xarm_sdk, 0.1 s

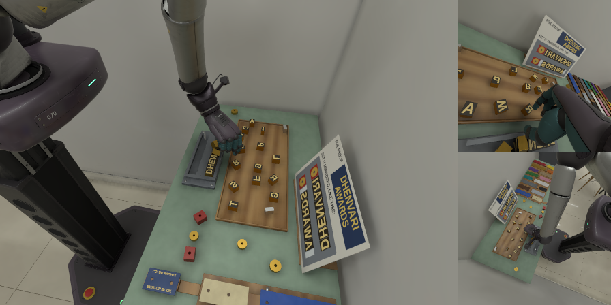R 437 212 71, 0 0 -100, 90 -44 0, 21, tips 15 22 124, 15 72 125, 6 43 74, -9 40 64, -21 39 59. Base. Camera 546 -294 610, -14 67 -73, 98 22 1
arm.set_servo_cartesian([436.8, 212.4, 70.7, 179.8, 0.0, 63.9])
arm.set_gripper_position(184)
arm.move_thumb(15.3, 21.9, 124.2)
arm.move_index(14.8, 72.5, 125.2)
arm.move_middle(6.4, 42.9, 73.5)
arm.move_ring(-9.5, 40.0, 63.7)
arm.move_little(-21.0, 39.3, 58.8)
base.move(0.0, 0.0, 0.0)

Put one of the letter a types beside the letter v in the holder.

arm.set_servo_cartesian([462.5, 198.9, 61.8, 179.8, 0.1, 47.7])
arm.set_gripper_position(182)
arm.move_thumb(15.4, 22.0, 124.2)
arm.move_index(15.1, 72.5, 125.2)
arm.move_middle(6.4, 43.1, 73.9)
arm.move_ring(-9.5, 40.1, 65.4)
arm.move_little(-20.7, 39.3, 59.0)
